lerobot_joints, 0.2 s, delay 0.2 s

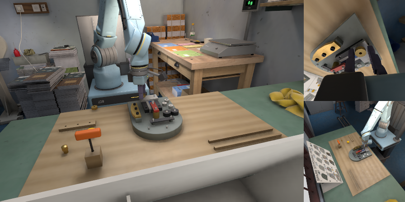R joints -33 24 -16 128 4 35 112, 422 132 77, -1 0 -100, -92 40 0, 29. Torso joints 506. Camera 1021 46 349, -88 19 -44, 23 97 -4
{"j1.pos": -32.8, "j2.pos": 24.2, "j3.pos": -15.6, "j4.pos": 127.7, "j5.pos": 4.1, "j6.pos": 34.7, "j7.pos": 111.9, "grip.pos": 41, "t1.pos": 505.9}

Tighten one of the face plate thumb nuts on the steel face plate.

{"j1.pos": -23.7, "j2.pos": 23.8, "j3.pos": -2.5, "j4.pos": 126.9, "j5.pos": -6.8, "j6.pos": 34.1, "j7.pos": 75.5, "grip.pos": 41, "t1.pos": 505.9}
